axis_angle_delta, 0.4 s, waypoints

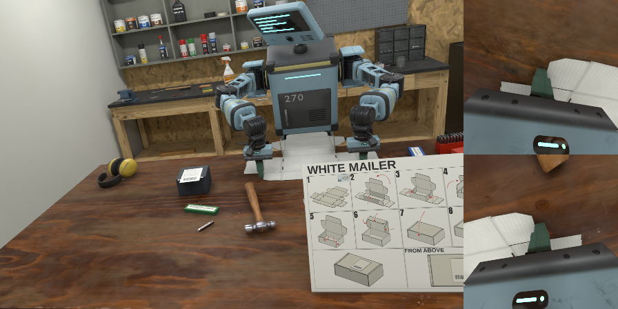R 628 -199 12, -1 0 -100, -2 -100 0, 0. L 628 195 12, 1 0 -100, 0 -100 0, 0. Base. Camera 1917 -20 633, -91 -20 -37, -16 98 -15

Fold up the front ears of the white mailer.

right position: 0.1 1.5 3.3; rotation: 0.79 0.29 0.53 0.3; gripper: 0.0
left position: 0.0 0.0 -0.1; rotation: -0.77 0.48 0.41 0.1
base: 0.0 0.0 0.0
